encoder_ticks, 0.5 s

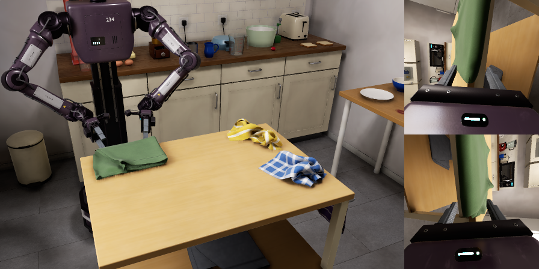R joints 39 41 -119 100 68 -31 -37, 440 -99 833, 90 26 -33, 35 0 94, 70. L joints 48 34 -134 98 77 -40 -33, 440 92 833, 91 -25 -33, -34 0 -94, 70. Torso joints 787. Base. Camera 1861 -196 1597, -82 33 -47, 37 93 0
2488,2514,694,3188,2824,1696,1629,70,2599,2434,528,3165,2919,1597,1678,70,787,0,0,2048

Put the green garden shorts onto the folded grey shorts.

2524,2504,722,3142,2740,1685,1700,70,2570,2473,654,3132,2775,1646,1724,70,787,0,0,2048
